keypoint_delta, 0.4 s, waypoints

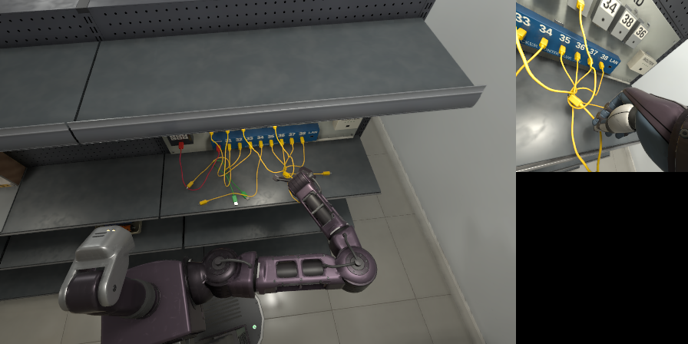R 142 846 444, -9 99 5, 48 0 88, 0, tips 11 36 105, 18 40 105, 3 42 107, -11 38 102, -23 40 92. Base. Camera 2001, -1 87 50, 100 1 0

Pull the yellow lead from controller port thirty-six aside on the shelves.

R495498499498500497503499504t503518493i499492496m501492496r500500500l500500500 B495473499
